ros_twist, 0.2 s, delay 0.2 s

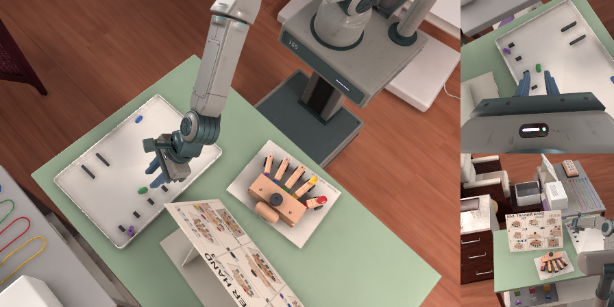R 772 -18 930, 53 -22 -82, -38 -92 -1, 29. Base. Camera 929 329 1904, -33 -24 -91, -71 70 7

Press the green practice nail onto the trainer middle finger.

twist: {linear: {x: 0.002, y: -0.001, z: -0.019}, angular: {x: 0.00, y: 0.00, z: 0.00}}
gripper: {position: 0.029}
cmd_vel: {linear: {x: 0.000, y: 0.000}, angular: {z: 0.00}}
